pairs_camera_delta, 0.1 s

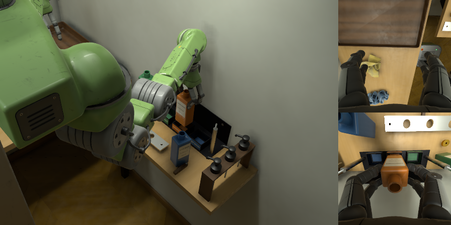R 62 -48 1351, -4 70 71, -68 -54 49, 50, tips 18 -33 146, 18 33 146, -18 33 146, -18 -33 146. L -491 -325 1464, -5 71 71, 69 54 -49, 126, tips 18 74 147, 18 -74 147, -18 -74 147, -18 74 147. Base. Camera 1089, 5 -71 -71

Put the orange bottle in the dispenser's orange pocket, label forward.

R: position x=+0 y=+4 z=+4 rotation rx=+0.3 ry=-0.6 rz=-0.1 grip=-15 thumb thumb_x=+0 thumb_y=+23 thumb_z=-7 index index_x=+0 index_y=-33 index_z=-12 middle middle_x=+0 middle_y=-33 middle_z=-11 ring ring_x=+0 ring_y=+33 ring_z=-11 | L: position x=+0 y=+0 z=+1 | base forward=+0 left=+0 turn_left=+0.0
